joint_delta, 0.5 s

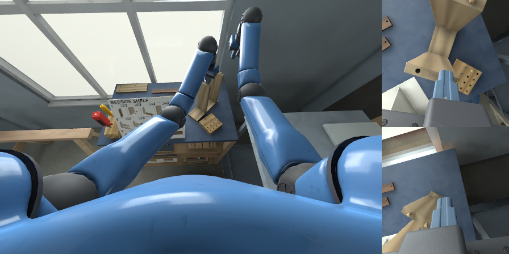R joints 5 63 57 1 -98 -1, 795 -277 1219, 37 -2 -93, -6 -100 0, 0. L joints -30 55 63 2 -104 -6, 662 -126 1159, 20 -15 -97, -60 -80 0, 0. Torso joints 769. Base. Head -2 62. Camera 97 -4 1676, 47 -2 -88, -4 -100 0

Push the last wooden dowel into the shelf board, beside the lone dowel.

R500503490500506500501 L466439605552467460519 T501 B500500500
